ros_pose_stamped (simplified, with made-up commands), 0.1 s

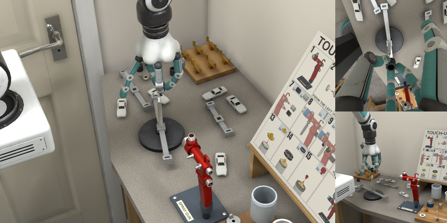R 459 10 180, 1 -1 -100, 23 -97 1, 17, tips 0 -16 146, 90 -29 145, 10 13 146, -11 14 146, -89 -29 145. Base. Camera 68 -989 1030, 28 70 -66, 91 -41 -4
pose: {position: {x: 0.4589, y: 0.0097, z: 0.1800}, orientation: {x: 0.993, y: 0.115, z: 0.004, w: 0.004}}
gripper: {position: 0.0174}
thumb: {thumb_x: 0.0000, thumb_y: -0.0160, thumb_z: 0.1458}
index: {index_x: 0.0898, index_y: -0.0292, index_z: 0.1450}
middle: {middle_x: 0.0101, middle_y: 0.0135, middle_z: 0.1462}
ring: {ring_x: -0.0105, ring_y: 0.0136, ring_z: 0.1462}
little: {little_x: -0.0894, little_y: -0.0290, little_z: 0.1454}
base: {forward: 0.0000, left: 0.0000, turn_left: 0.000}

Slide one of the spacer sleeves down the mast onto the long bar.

pose: {position: {x: 0.4552, y: 0.0131, z: 0.1723}, orientation: {x: 0.993, y: 0.115, z: 0.001, w: 0.002}}
gripper: {position: 0.0028}
thumb: {thumb_x: 0.0000, thumb_y: -0.0092, thumb_z: 0.1420}
index: {index_x: 0.0895, index_y: -0.0291, index_z: 0.1452}
middle: {middle_x: 0.0064, middle_y: 0.0080, middle_z: 0.1432}
ring: {ring_x: -0.0071, ring_y: 0.0079, ring_z: 0.1432}
little: {little_x: -0.0894, little_y: -0.0288, little_z: 0.1454}
base: {forward: 0.0000, left: -0.0001, turn_left: 0.000}
